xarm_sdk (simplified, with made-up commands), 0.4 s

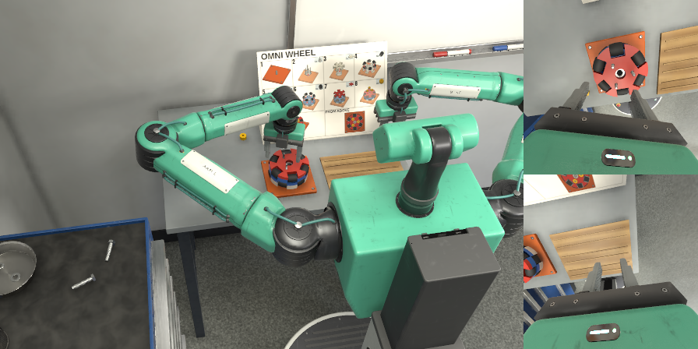R 495 -133 155, 1 0 -100, 0 -100 0, 35. L 484 191 125, 0 0 -100, -36 -93 0, 80. Base. Camera -615 450 1362, 64 -11 -76, -17 -99 1
right.set_servo_cartesian([495.2, -133.4, 155.2, -180.0, -0.7, -0.1])
right.set_gripper_position(272)
left.set_servo_cartesian([484.0, 191.3, 124.6, -179.9, -0.1, -20.9])
left.set_gripper_position(619)
base.move(0.0, 0.0, 0.0)

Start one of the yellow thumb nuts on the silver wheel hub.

right.set_servo_cartesian([494.8, -132.4, 155.5, -180.1, -0.7, -0.1])
left.set_servo_cartesian([442.9, 266.9, 103.7, -179.9, 0.1, -5.4])
base.move(-0.2, -0.2, 0.0)
